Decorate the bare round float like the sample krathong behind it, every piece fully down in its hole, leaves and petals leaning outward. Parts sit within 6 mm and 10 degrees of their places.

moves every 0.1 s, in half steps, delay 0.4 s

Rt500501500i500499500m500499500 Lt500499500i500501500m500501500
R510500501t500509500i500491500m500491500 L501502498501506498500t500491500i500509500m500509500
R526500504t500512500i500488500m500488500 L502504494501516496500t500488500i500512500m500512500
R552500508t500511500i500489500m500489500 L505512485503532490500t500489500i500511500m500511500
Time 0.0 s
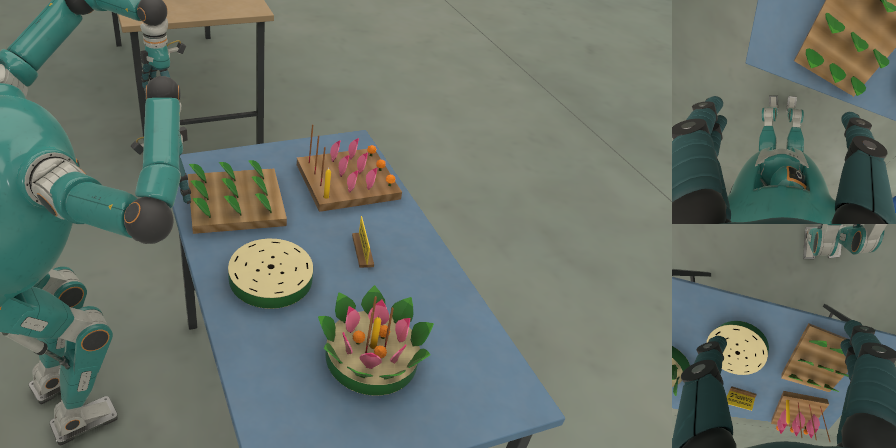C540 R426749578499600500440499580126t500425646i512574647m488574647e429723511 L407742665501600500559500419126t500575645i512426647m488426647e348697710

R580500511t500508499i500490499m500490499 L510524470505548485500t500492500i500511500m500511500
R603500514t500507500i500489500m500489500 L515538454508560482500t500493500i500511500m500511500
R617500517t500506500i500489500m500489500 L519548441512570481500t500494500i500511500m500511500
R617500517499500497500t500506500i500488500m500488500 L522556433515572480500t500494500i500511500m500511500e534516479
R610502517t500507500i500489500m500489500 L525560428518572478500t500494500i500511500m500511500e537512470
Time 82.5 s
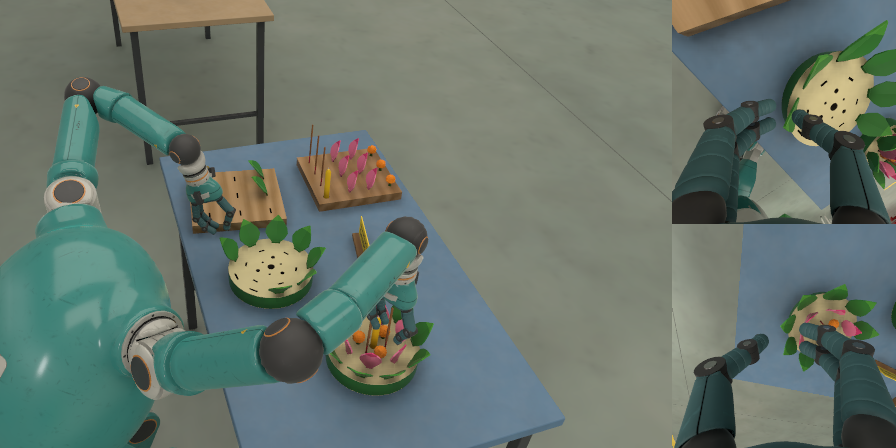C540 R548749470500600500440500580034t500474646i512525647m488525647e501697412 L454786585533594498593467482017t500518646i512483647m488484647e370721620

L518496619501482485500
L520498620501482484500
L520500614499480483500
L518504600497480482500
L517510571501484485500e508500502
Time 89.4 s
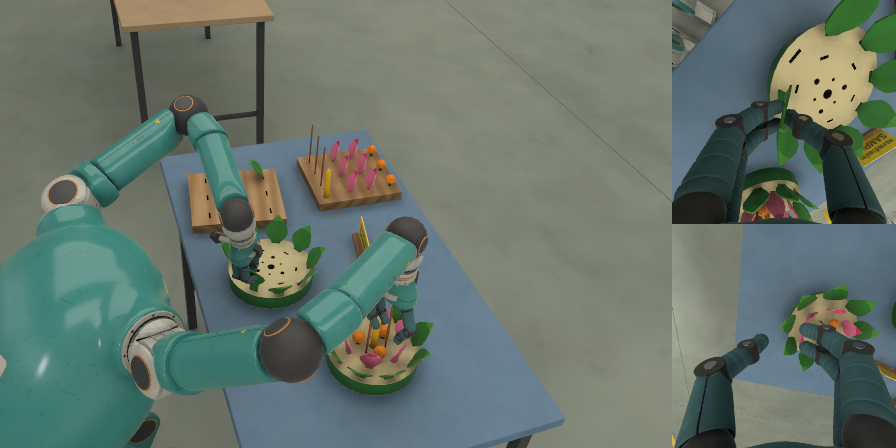C540 R548749470500600500440500580034t500474646i512525647m488525647e501697412 L477788544511596525540472587000t500507645i512493647m488493646e437713593

L497504495
L493508489m500508496
L493512489
L494516492
L497518495
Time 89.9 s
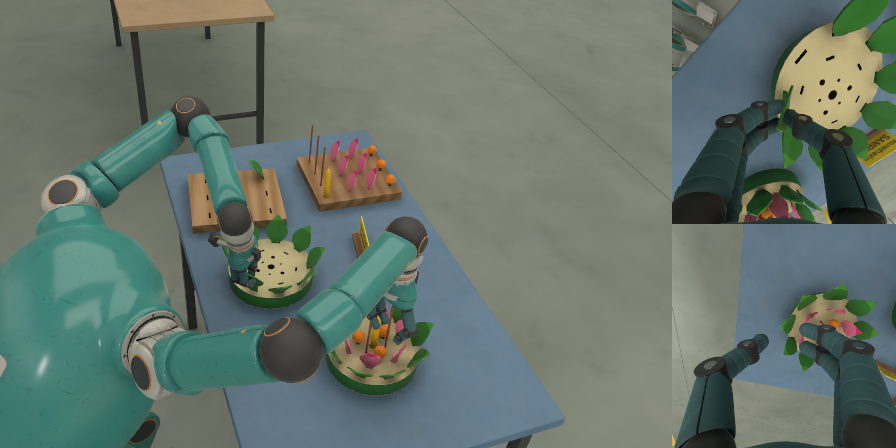C540 R548749470500600500440500580034t500474646i512525647m488525647e501697412 L476790542511596526540472587000t500506645i512493647m488493646e438713592

L499516497t500493497i500507497m500506497
L500510500t500498499i500503499m500502499
L500506500t500501500i500499500m500499500
Lt500502500i500498500m500498500
Lt500503500i500497500m500496500
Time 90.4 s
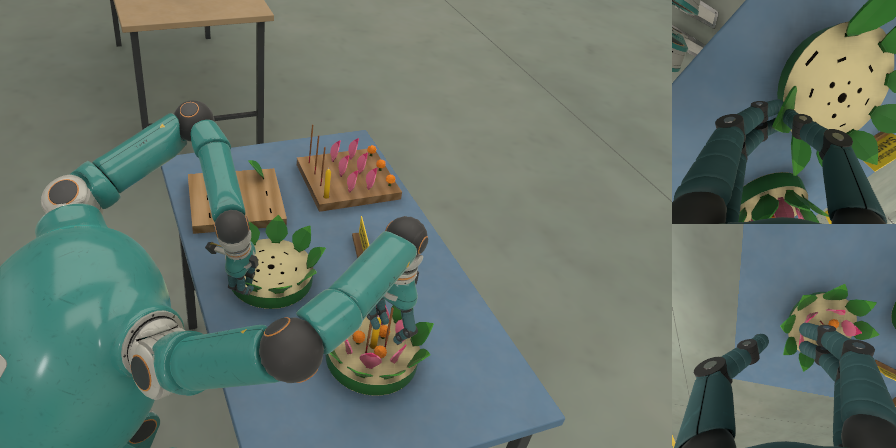C540 R548749470500600500440500580034t500474646i512525647m488525647e501697412 L475793540512596526540472587000t500506645i512493647m488493646e440715590

Lt500504500i500496500m500495500
Lt500509500i500492500m500493500
Lt500510500
Lt500506500
L500498500t500501500
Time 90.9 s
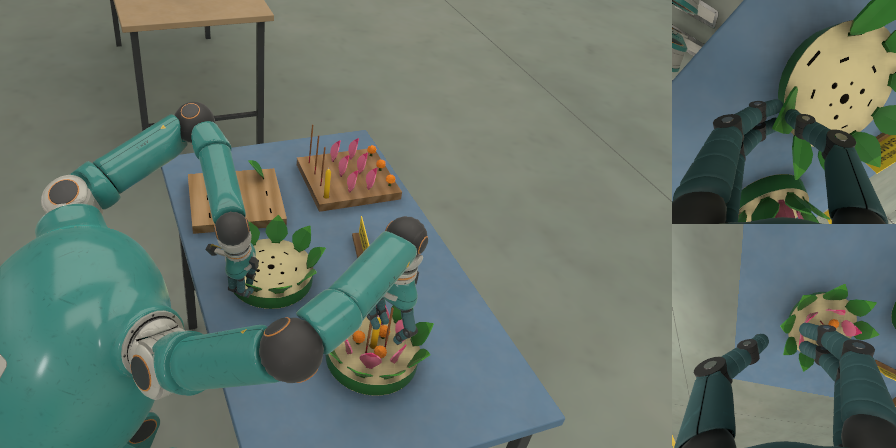C540 R548749470500600500440500580034t500474646i512525647m488525647e501697412 L475795540511596526540472587003t500510645i512490647m488490646e440716591

L496488492e501488492
L492474485e501478484
L490458478e497468484
L488448479500502500500
L486446504501510498500
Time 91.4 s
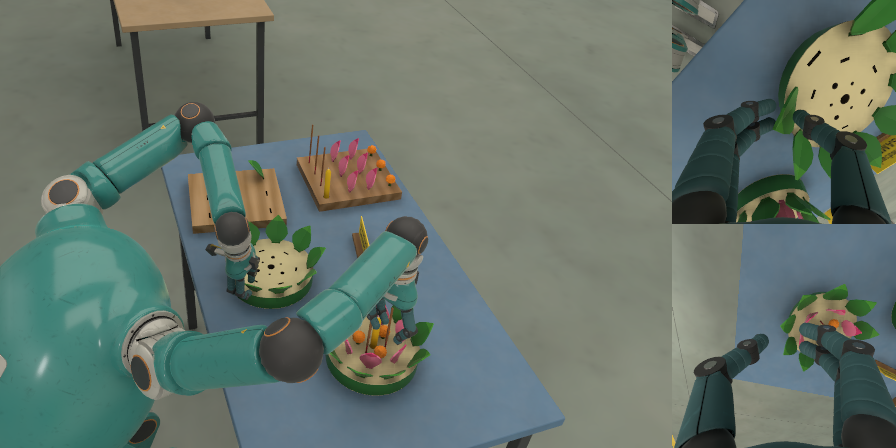C540 R548749470500600500440500580034t500474646i512525647m488525647e501697412 L475794540511596525540472587018t500518645i512483647m488484646e440716591

L486450537501518496500
L486462575500524494500
L487476605501528492500
L486488622502528492500
L485496623502526494500e378522578
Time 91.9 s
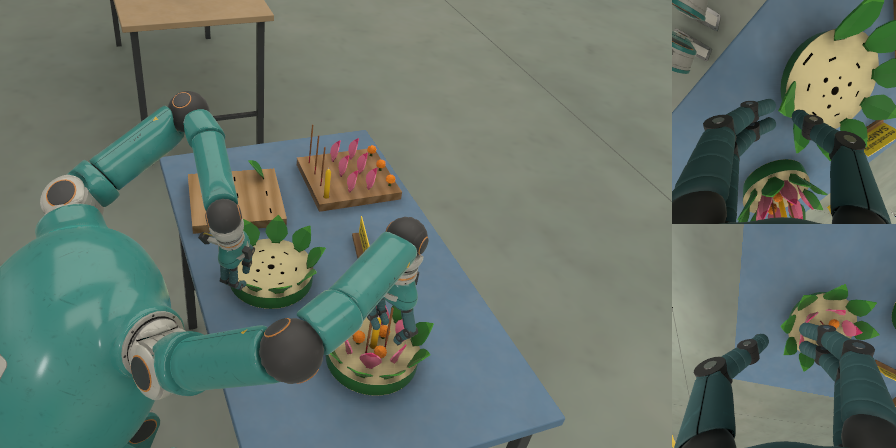C540 R548749470500600500440500580034t500474646i512525647m488525647e501697412 L472782538514596525544471585017t500517645i512483647m488484646e438708589

L487500624504524495500e374522564
L489502625504522493500e372524551
L487504624504522493500
L489504625504522493500
L489504625504520493500
